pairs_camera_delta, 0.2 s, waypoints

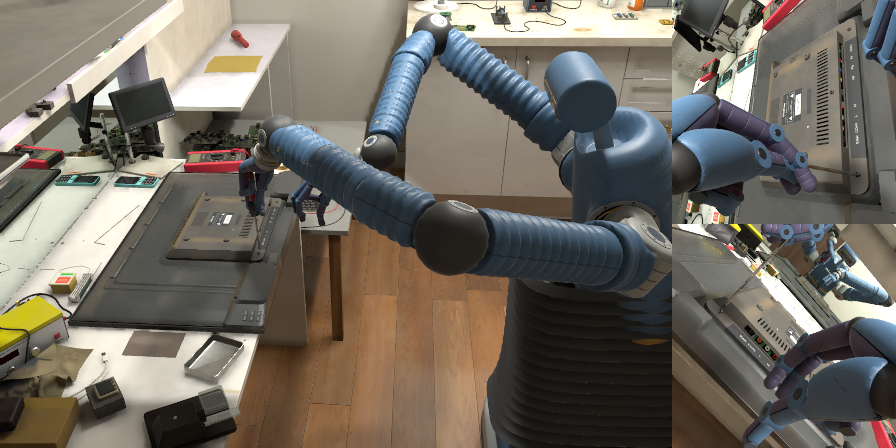R -57 -16 1696, -32 81 49, -95 -25 -19, 35, tips 15 17 144, 24 66 142, 7 66 142, -8 32 70. L -178 -30 1546, -11 90 42, 53 41 -74, 0, tips 16 -50 142, 24 -36 140, 6 -46 142, -9 -36 58. Camera 952, -3 -85 -52

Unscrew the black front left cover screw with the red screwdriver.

R: position x=+0 y=-1 z=+0 rotation rx=+0.0 ry=+0.0 rz=+0.0 thumb thumb_x=+0 thumb_y=+0 thumb_z=+0 middle middle_x=+0 middle_y=+0 middle_z=+0 ring ring_x=+0 ring_y=+0 ring_z=+0 | L: position x=+7 y=-4 z=+4 rotation rx=-0.7 ry=-18.6 rz=-10.8 thumb thumb_x=+0 thumb_y=-23 thumb_z=-8 index index_x=-6 index_y=+9 index_z=-5 middle middle_x=-2 middle_y=+23 middle_z=-13 ring ring_x=+0 ring_y=+0 ring_z=+1
